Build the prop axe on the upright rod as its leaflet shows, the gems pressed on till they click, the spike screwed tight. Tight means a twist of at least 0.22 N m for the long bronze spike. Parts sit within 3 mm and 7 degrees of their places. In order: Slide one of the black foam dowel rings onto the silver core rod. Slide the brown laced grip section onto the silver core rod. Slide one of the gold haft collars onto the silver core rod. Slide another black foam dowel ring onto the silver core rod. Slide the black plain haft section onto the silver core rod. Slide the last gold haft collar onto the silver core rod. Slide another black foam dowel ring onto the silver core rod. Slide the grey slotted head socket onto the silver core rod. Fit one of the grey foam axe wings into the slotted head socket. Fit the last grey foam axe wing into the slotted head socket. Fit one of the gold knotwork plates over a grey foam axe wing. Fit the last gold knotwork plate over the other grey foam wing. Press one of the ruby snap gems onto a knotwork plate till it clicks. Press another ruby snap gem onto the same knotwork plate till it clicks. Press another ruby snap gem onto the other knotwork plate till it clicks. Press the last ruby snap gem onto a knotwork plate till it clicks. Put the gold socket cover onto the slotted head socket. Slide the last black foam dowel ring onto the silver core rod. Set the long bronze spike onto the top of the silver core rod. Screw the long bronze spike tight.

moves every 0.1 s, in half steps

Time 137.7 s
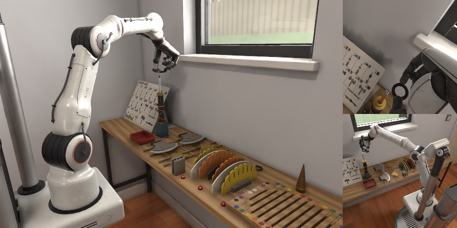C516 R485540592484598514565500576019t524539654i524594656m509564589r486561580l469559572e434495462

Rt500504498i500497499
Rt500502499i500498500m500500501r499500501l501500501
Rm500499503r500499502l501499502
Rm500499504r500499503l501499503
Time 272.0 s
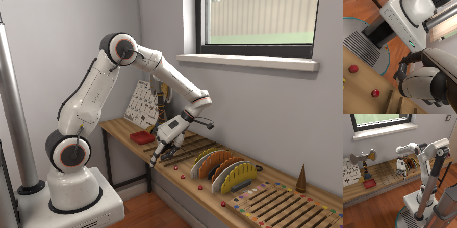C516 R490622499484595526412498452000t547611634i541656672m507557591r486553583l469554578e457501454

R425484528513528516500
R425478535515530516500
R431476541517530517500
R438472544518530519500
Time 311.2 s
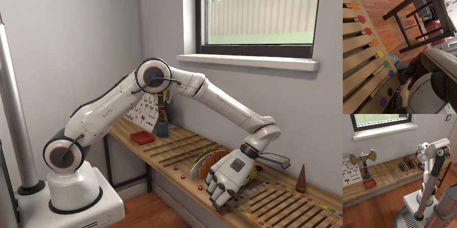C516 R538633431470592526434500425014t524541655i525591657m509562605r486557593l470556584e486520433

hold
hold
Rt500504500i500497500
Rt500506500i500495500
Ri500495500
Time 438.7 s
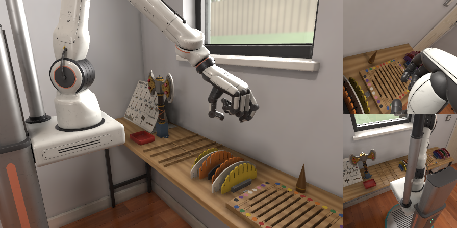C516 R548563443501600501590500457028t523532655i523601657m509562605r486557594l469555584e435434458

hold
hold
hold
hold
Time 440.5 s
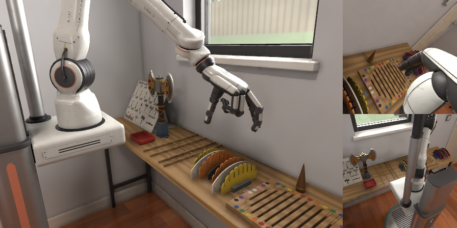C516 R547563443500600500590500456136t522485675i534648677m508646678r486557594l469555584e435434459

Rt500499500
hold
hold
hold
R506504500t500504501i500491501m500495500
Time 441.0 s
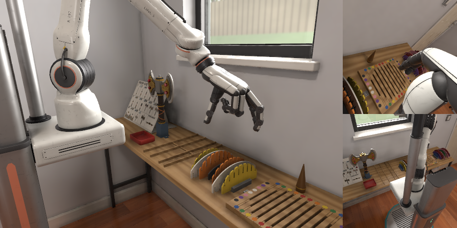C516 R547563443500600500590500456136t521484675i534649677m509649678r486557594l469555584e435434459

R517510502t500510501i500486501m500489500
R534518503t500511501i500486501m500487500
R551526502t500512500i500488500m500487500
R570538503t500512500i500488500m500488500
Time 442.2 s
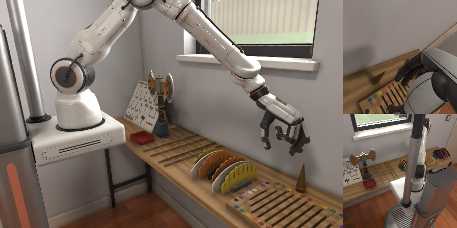C516 R594590446498600501590502456056t521527677i534604678m509604678r486557594l469555584e481461458

R588542503t500502500i500496500m500498500r500501498l501501499
R577534504t500503500i500500499m500499500r500501500l501500500
R562526502i500499500m500499500r500500499
R543516500i500502500r500500501
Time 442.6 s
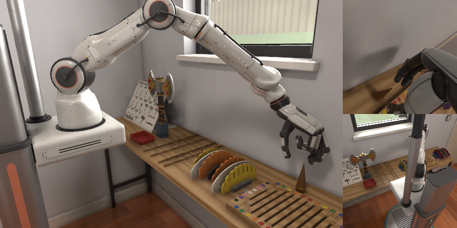C516 R609598447498600500590502456053t522529677i534602678m509603678r486558593l470556584e493477458

R524508500
R508500499i500501500
R501498498
hold
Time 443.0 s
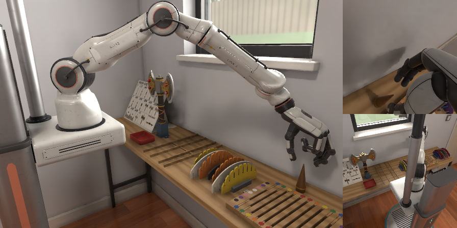C516 R614601446499600500590500456052t522530677i534603678m509603678r486557594l470555584e495480458

hold
hold
hold
R497494500
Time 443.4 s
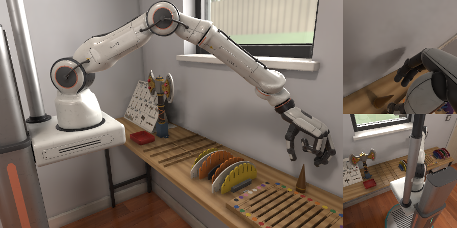C516 R614601446500600500590500456052t522530677i534603678m509603678r486557594l470555584e495480458

hold
hold
hold
R499506502
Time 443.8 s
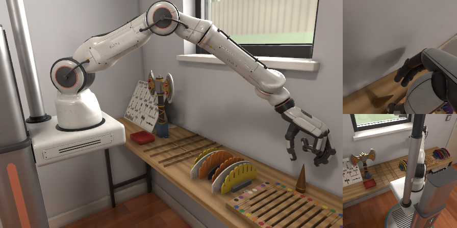C516 R614600446500600500590500456052t522530677i534603678m509603678r486557594l470555584e494480458

R497516503
R497532503
R497546503
R497558500
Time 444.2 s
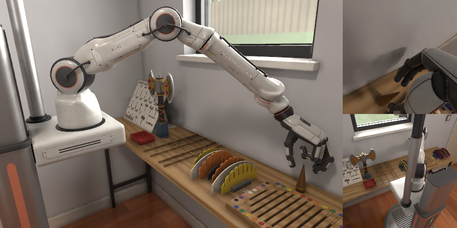C516 R614609447499600500590500456052t522530677i534603678m509603678r486557594l470555584e497484458

R497560500
R497560500
R499558502
R497548500
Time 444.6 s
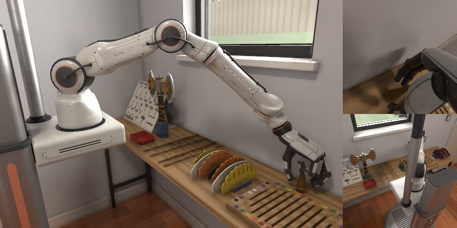C516 R614623447499600500590501456052t522530677i534603678m509603678r486557594l470555584e500493458

R498538499
R500524500
R497516500
R499506502
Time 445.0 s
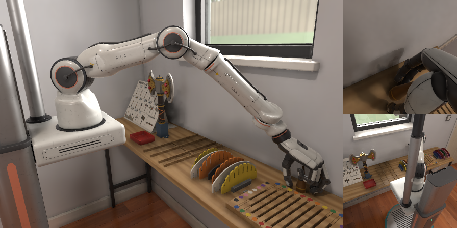C516 R614628447500600500590500456052t522530677i534603678m509603678r486557594l470555584e502498458

hold
hold
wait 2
Rt500505500i500495500m500495500
hold
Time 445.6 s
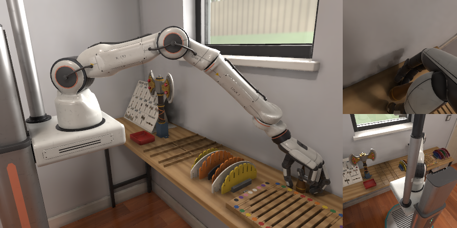C516 R614628447500600500590500456050t522531677i534602678m509602678r486557594l470555584e502498458

Rt500505500i500495500m500495500
Rt500504500i500495500m500495500
Rt500504500i500495500m500495500
Rt500504500i500495500m500495500
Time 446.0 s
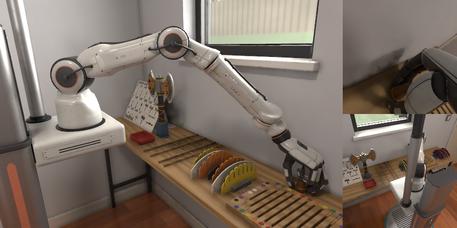C516 R614628447500600500590500456036t522537677i534595678m509594678r486557594l470555584e502498458

Rt499504500i500495500m500495500
Rt499505500i500495500m500495500
Rt500505500i500495500m500495500
Rt500500499i500495500m500501500
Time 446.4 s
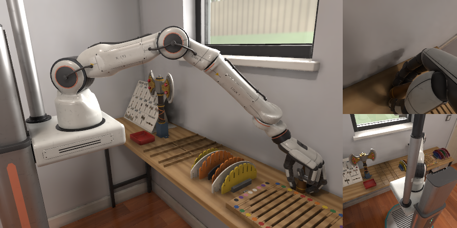C516 R614628447500600500590500456027t521541677i534589678m509590678r486557594l470555584e502498458

Rt500503499i500499500m500499499
Rt501516496i499495498m500493497r500500498l500501498
Rt502526493i498490497m500488496r500500496l501500496
Rt502526492i498489496m499487495r500500496l501501496
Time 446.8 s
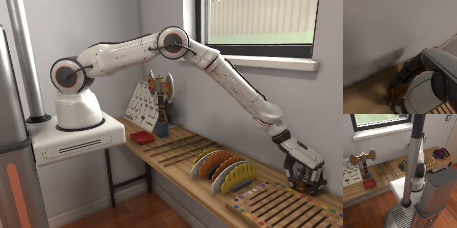C516 R614628447500600500590500456025t521543676i534587678m509590678r486557592l470556582e502498458

R497494500r500500496l501501496
R497488500i498489496r500500496l501501496
R498476499r500500496l500501497
R498464499t503524493r499501496l500501497
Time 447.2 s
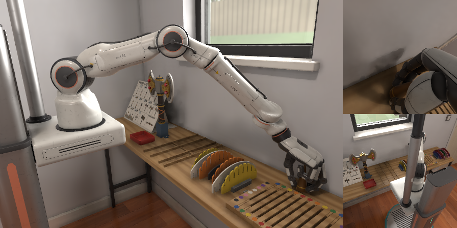C516 R614626447500600500590500456024t521543676i534587678m508590678r486557586l470557577e501496458

R497464500r499501496l500501497
R496472502
R499482502r500501497l500501497
hold
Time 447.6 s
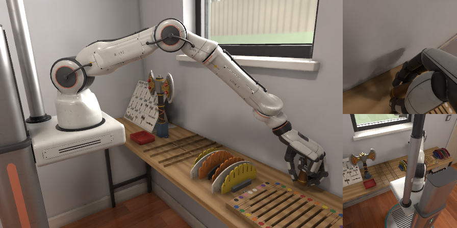C516 R614620447500600500590500456024t521543676i534587678m508589678r486558582l469558574e500492458

Rr500502498l500501498
R497498500
hold
R494494500499498502500t502524493r499502499
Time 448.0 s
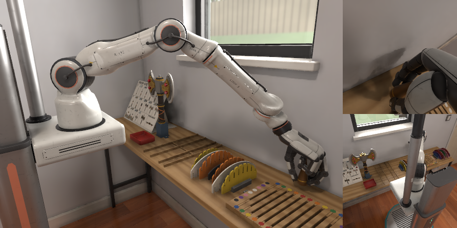C516 R614621447500600500590500456024t521543676i534587678m508589678r486560580l469559572e500492458

R489486501497496503500
R479472503495492506500
R468458504492490512500
R456442504488486516500t503526492i498488496m500486495
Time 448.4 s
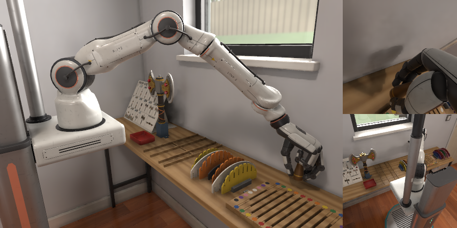C516 R610615447495600496592503461024t521543676i534587678m508590678r485561579l469559572e498487459

R445430508487480521500t503529491i497486496m500485494
R437422514487476523500t503532489i497484495m500483493
R436420518487474523500t503534488i497483494
R434418524489472525500
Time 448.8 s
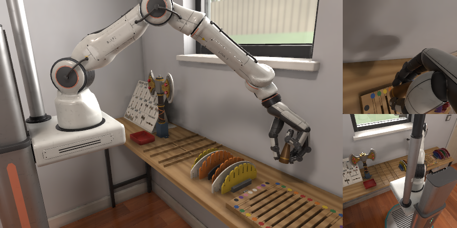C516 R595597449481597482597515479023t521543676i534587678m509589678r485561579l469559572e490472461

R432420528492470525500
R434422533494468524500
R434422538497468524500
R436424542499468523500
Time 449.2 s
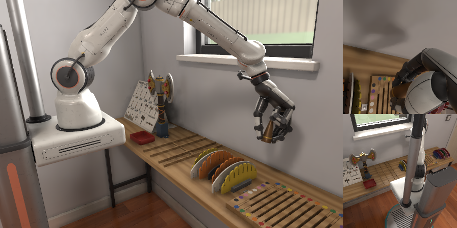C516 R582582455473592473596528499023t521543676i534587678m509590678r485561579l469559572e479459463

R439428545501468520500
R441430549503468518500
R442432551503466518500
R443434553504466517500
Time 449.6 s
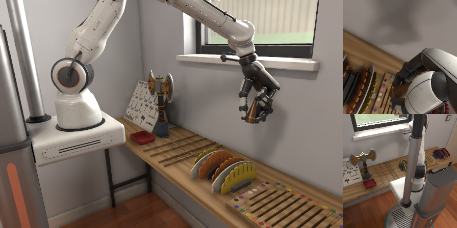C516 R568565467470589464588540526023t520543676i534586678m509590678r485561579l469559572e468450465

R444440555507466514500
R444442557507466514500
R446444559508466512500t505534488i497485494m499482492
R447446560509466511500
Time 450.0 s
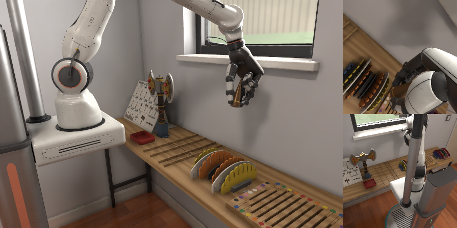C516 R559554478473588461577544547023t520543676i534586678m509589678r485561579l469559572e458443467

R446448562508464509500
R447450563508464509500
R446454564509466508500
R446458564509466508500
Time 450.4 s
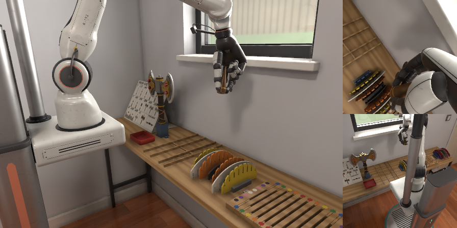C516 R546543493481589459556544570023t521543676i533586677m509589678r485561579l469559572e449439468

R446460564509466508500
R446462564510466506500
R445464566510464506500
R443468565509464505500
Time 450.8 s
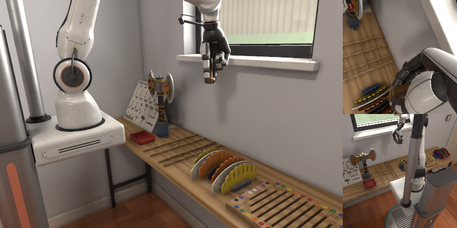C516 R537536506489591460536541584023t521543676i533586677m509589678r485561579l469559572e443437469

R443470567509464505500
R443474567508464507500
R443476567509466508500
R442478566510466506500
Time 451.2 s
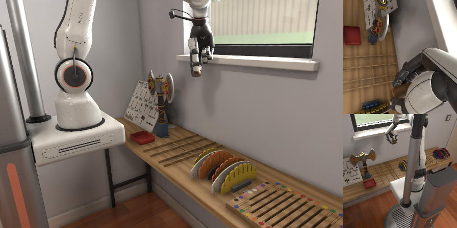C516 R524530523497593464507536593023t521543676i533586677m509589678r485561579l469559572e438436470

R441480568510464506500
R439482566508464507500
R441484568508464507500
R441488568509464508500
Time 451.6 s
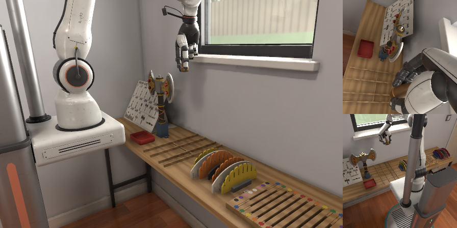C516 R512526538504595469480531593023t521543676i533586677m509589678r485561579l469559572e436435472

R442492566509466508500
R443494567508466509500
R443496567508464509500
R446498567508464509500
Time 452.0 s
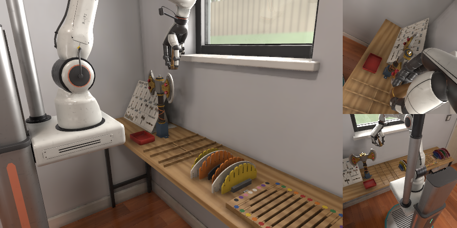C516 R500525554507597475454525585023t521543676i533586677m509589678r485561579l469559572e437437477

R449500567509466511500
R452502570511466509500
R454504571511466509500
R455506575511466509500
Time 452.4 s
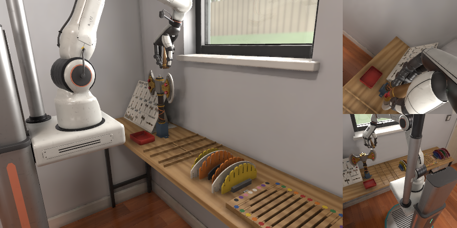C516 R489526570506598483431516571023t521543676i533586677m509589678r485561579l469559572e441440486

R462508576512466511500
R468508579512468511500
R474510581513468509500
R481512576515470508500
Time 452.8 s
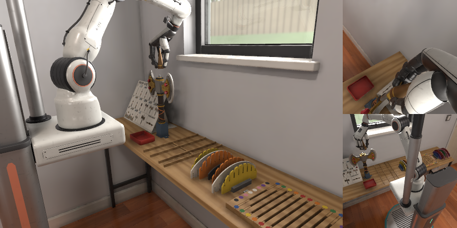C516 R483529589502600493415505552023t521543676i533586677m509589678r485561579l469559572e448448499

R486514565516476506500
R491514543512484505500
R496516520
R500514503t506534488i498485495m499482492
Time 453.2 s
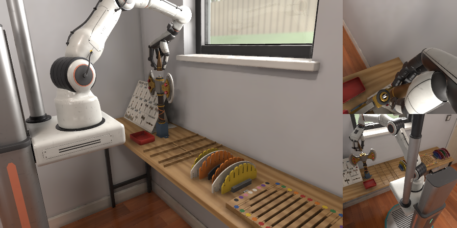C516 R481533598500600499410500543023t521543676i533586677m509589678r485561579l469559572e452455507

R501506496503500500500t505531490i498487496m499483493
Rt504524493i498490497m499486494
hold
R500498497
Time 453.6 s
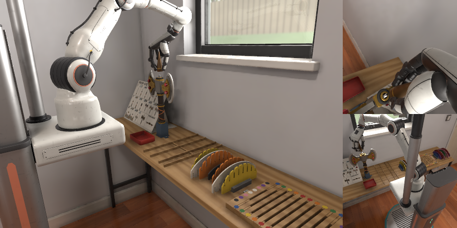C516 R482533598500600500410500543024t522543677i534587678m508589678r485561579l469559572e452455507

hold
hold
R500500494
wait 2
R500496497
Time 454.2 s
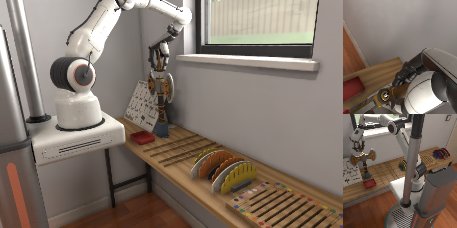C516 R482533598500600500410500543024t523543677i534587678m508589678r485561579l469559572e452454507

Rt502524493m500487495
R500498494
R498504490
R496508486
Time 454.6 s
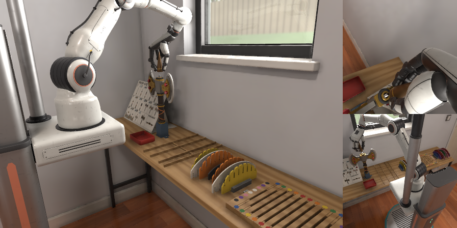C516 R482534597500600500410500543024t522543677i534587678m509589678r485561579l469559572e451454506

R496514483
R496516483
R496516486
R498512493
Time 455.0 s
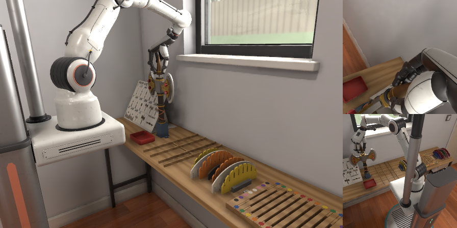C516 R481538595500600500410500543024t522543677i534587678m509589678r485561579l469559572e451453505

R500512497t501524493
R500510497
hold
hold
